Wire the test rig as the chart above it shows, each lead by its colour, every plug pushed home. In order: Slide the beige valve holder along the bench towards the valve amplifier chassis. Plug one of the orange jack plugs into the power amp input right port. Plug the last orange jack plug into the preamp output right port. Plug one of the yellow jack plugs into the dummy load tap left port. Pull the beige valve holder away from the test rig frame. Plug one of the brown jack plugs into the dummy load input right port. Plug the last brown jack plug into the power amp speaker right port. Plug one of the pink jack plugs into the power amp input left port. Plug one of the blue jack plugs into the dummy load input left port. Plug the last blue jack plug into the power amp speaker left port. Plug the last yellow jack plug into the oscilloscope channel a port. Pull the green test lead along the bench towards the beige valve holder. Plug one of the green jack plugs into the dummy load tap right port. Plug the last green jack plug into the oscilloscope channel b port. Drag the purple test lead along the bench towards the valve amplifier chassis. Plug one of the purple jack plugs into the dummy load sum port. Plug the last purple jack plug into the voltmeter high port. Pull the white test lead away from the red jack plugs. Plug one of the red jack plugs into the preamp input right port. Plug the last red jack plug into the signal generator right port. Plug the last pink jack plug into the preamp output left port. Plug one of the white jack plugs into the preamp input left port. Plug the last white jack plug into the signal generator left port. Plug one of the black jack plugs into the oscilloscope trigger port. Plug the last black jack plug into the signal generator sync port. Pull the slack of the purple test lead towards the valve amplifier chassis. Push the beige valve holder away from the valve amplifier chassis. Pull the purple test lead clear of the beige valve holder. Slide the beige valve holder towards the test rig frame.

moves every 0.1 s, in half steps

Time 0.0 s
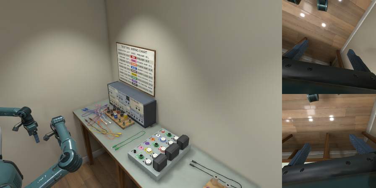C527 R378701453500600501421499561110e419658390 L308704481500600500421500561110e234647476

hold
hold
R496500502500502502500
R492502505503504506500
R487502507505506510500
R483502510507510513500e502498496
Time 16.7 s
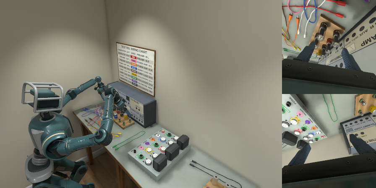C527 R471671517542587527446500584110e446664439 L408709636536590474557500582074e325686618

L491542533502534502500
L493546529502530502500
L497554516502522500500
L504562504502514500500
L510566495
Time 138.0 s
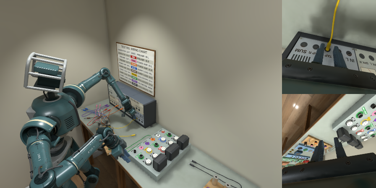C527 R483683417549587509482500598028e416643349 L478729582530592527434499575025e419620586

L470444477498500502500
L468434475e462452505
L468424475500500502500
L472418478
L478418484
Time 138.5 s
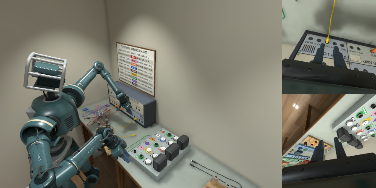C527 R483683417549587509482500598028e416642349 L469710575529592526435499576025e407607588

L487434491
L493456495
L496478498
hold
hold
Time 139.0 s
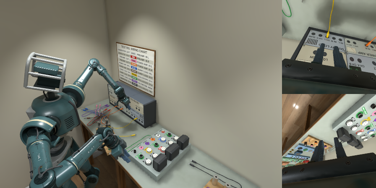C527 R483683417549587509482500598028e416642349 L467699573529592526435499576025e401602589

hold
L488504505
L471508513
L446514523500498500500e456506522
L425518533502498500500e438506526
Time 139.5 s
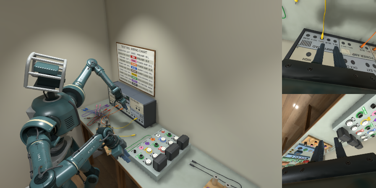C527 R483683417549587509482500598028e416642349 L458702577528592526434499575025e395603591

L415522536e428504523
L411524534500498500503e429494513
L409526535e436480500
L407524537e445474489
L405524539e449474487
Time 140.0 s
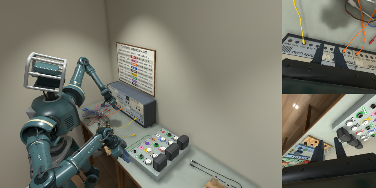C527 R483683417549587509482500598028e416642349 L434708585529592526434500575028e376600594

L405526539502498500500e451480488
L405526537
L407526537500498502500
L407524539
L405524539502498502503
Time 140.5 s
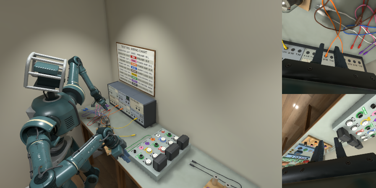C527 R483683417549587509482500598028e416642349 L409715595529592526433500574028e361597591

L403524537
L407526535500498502500
L418534530
L436542524500498502500
L459552514
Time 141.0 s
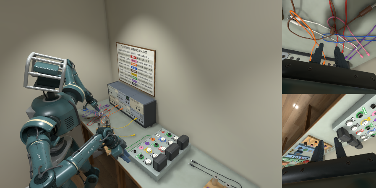C527 R483683417549587509482500598028e416642349 L388724603529592527432500573031e344603589

L482556506
L494546503
L498532502
hold
L500504500
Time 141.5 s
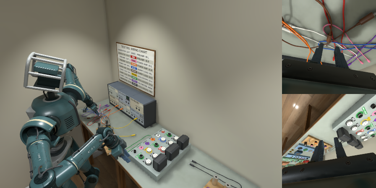C527 R483683417549587509482500598028e416642349 L387733603529592527432500574031e342613594

hold
hold
L495510494500500500497
L489522487500500500493
L486532483
L486536483
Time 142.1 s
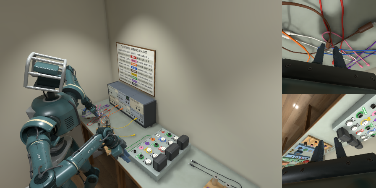C527 R483683417549587509482500598028e416642349 L384739600529592527432500574024e341617595

L491534489
L498528496e509526511
L502520500498498500500e513516511
L502514504e509510507
L507506509e511506505
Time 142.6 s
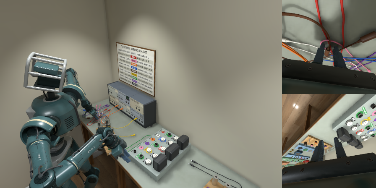C527 R483683417549587509482500598028e416642349 L384745600528592527432500573024e342624597

L513502511
L515502513
L515504513
L509504509
L504506504
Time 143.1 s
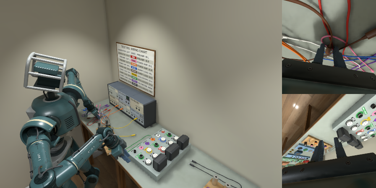C527 R483683417549587509482500598028e416642349 L387745603528592526432500573024e345625599

hold
hold
L500500500500500498476
hold
hold
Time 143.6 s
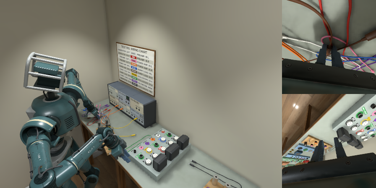C527 R483683417549587509482500598028e416642349 L388746603529592526432501573014e345625599

hold
hold
hold
hold
hold
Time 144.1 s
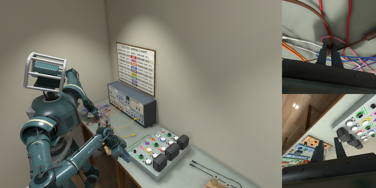C527 R483683417549587509482500598028e416642349 L388746603529592526432501573014e345625599

hold
hold
hold
hold
hold
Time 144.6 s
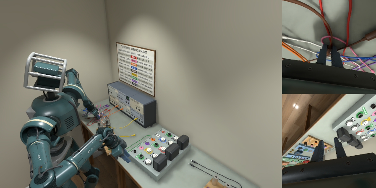C527 R483683417549587509482500598028e416642349 L388746603529592526432501573014e345625599

L498496498
L493492495
L487488489
L483484486
L478480482
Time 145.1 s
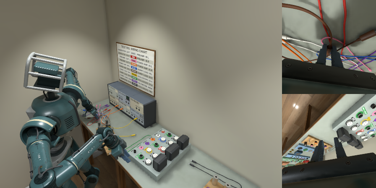C527 R483683417549587509482500598028e416642349 L385743600529592526432501573014e342623597

L476480478
L478474480
L482466484500502502500
L487456487
L491452493
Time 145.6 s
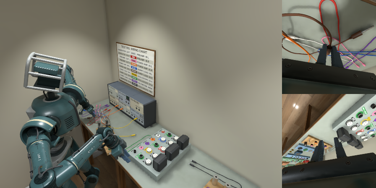C527 R483683417549587509482500598028e416642349 L380733595528592526432500573014e337614591

L496460496
L500474498
L500488500
hold
hold
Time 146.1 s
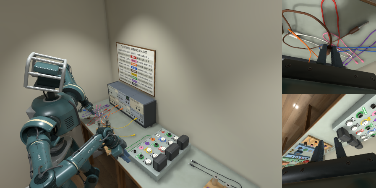C527 R483683417549587509482500598028e416642349 L379728595529592526432500573014e336607587

hold
hold
hold
hold
hold
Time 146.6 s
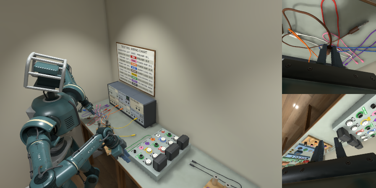C527 R483683417549587509482500598028e416642349 L379728595529592526432500573014e336608587

hold
L514494503
L529486507502500498500
L550474515
L568464522502502498500
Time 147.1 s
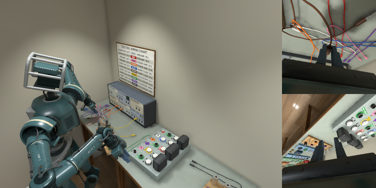C527 R483683417549587509482500598028e416642349 L387724598529592527432500573014e340605589

L581460525
L585460524502502498500
L589466512502502496500
L592476498503502494500e561492510
L593486485505502493500e556510519
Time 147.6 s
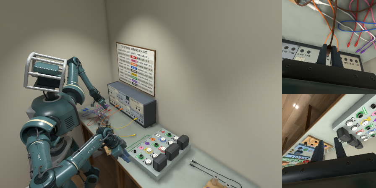C527 R483683417549587509482500598028e416642349 L411716601532590529433500574014e358598591

L596494477505502493500
L598496473505502493500
L596498471505502493500
L593502465
L591510459500502498500
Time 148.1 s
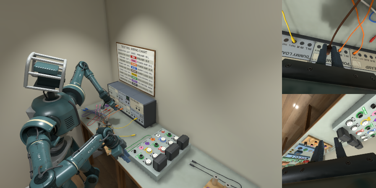C527 R483683417549587509482500598028e416642349 L437716593535588532434499575014e371610599

L588518452494502503500
L584524448493500507500
L574530451491500509500
L567534460491498509500e520694494
L554538477493500507500e522648480
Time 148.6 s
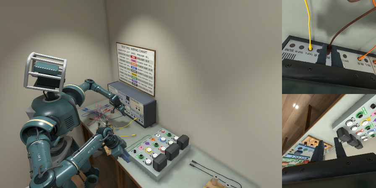C527 R483683417549587509482500598028e416642349 L458724581529592525434500575014e377653605

L539540492e522590478
L527542506500500500500e516552482
L521540514
L515530513500500500500
L509518509
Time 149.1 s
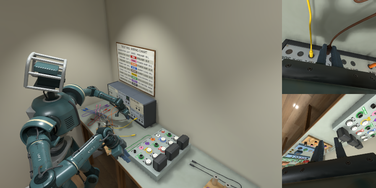C527 R483683417549587509482500598028e416642349 L464734583528593524435500576014e381668600

L505508506
hold
hold
L506502495
L512502495500500498500
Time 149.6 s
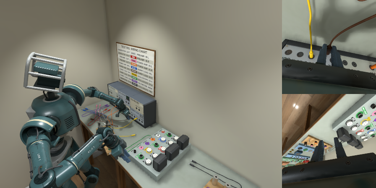C527 R483683417549587509482500598028e416642349 L465735583528593524435500576014e382670600

L516502497502502496500
L520502498
L520502502
L517500508
L511500511
